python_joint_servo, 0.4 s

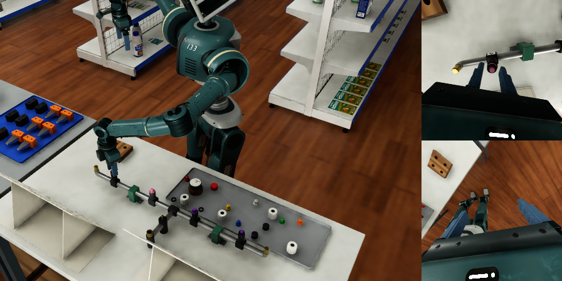R joints -11 113 36 129 -58 93 -131, 300 -296 1226, 0 0 -100, 0 -100 0, 110. L joints 85 34 -105 79 -91 72 55, 529 194 954, 0 0 -100, -16 99 0, 34. Torso joints 507. Base. Camera 721 1441 2127, -34 -68 -65, -90 44 1
right.servo_j([-0.198, 1.969, 0.627, 2.244, -1.010, 1.629, -2.287])
right.gripper.move(0.110)
left.servo_j([1.489, 0.593, -1.832, 1.387, -1.580, 1.256, 0.964])
left.gripper.move(0.034)
torso.move(0.507)
base.move(0.000, 0.000, 0.000)

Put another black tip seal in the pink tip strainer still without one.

left.servo_j([1.508, 0.604, -1.824, 1.406, -1.573, 1.276, 0.968])
left.gripper.move(0.031)
